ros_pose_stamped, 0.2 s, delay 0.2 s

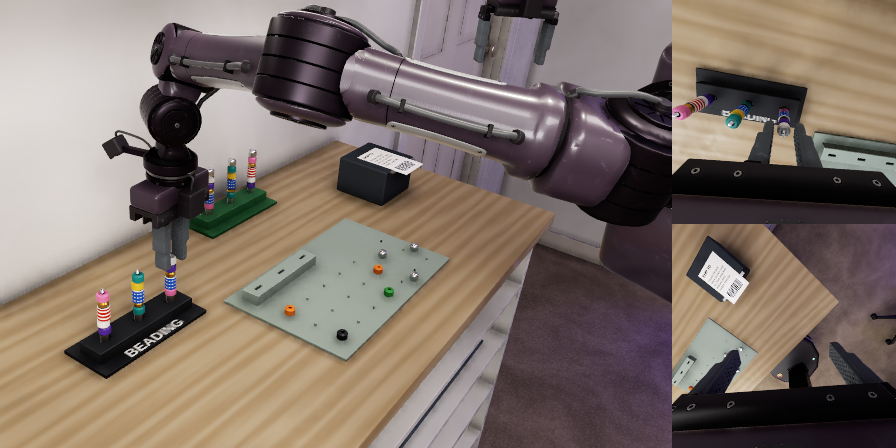R 555 -229 1209, 0 0 -100, -43 -90 0, 110. L 565 434 980, 0 0 -100, 41 -91 0, 24. Base. Camera -205 831 1509, 65 -59 -47, -62 -77 11
right_pose: {position: {x: 0.5555, y: -0.2292, z: 1.2090}, orientation: {x: -0.976, y: 0.218, z: 0.001, w: 0.000}}
right_gripper: {position: 0.1100}
left_pose: {position: {x: 0.5654, y: 0.4339, z: 0.9797}, orientation: {x: -0.978, y: -0.208, z: 0.002, w: 0.000}}
left_gripper: {position: 0.0245}
base: {forward: 0.0000, left: 0.0000, turn_left: 0.000}

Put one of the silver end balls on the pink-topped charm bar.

right_pose: {position: {x: 0.5555, y: -0.2293, z: 1.2089}, orientation: {x: -0.976, y: 0.218, z: 0.001, w: 0.000}}
left_pose: {position: {x: 0.5657, y: 0.4326, z: 0.9954}, orientation: {x: -0.978, y: -0.208, z: 0.001, w: 0.001}}
left_gripper: {position: 0.0225}
base: {forward: 0.0000, left: -0.0001, turn_left: 0.000}
